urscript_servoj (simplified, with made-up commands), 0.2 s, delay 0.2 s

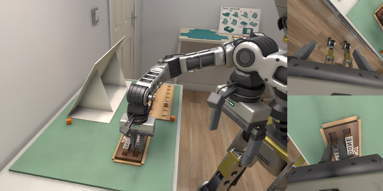R joints 74 22 -75 74 -107 94 -10, 523 -107 41, 0 0 -100, 87 -50 0, 17. L joints 109 40 -86 110 -70 99 -108, 381 135 237, 0 0 -100, 0 -100 0, 110. Torso joints 418. Base. Camera 703 431 570, -30 -82 -49, -95 32 3
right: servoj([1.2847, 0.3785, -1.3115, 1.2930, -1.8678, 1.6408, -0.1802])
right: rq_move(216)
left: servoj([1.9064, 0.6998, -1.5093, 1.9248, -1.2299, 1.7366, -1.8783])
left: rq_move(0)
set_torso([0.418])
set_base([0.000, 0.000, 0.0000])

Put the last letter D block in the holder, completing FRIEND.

right: servoj([1.2922, 0.3804, -1.3081, 1.2987, -1.8626, 1.6499, -0.1770])
right: rq_move(188)
set_base([0.000, 0.000, -0.0002])
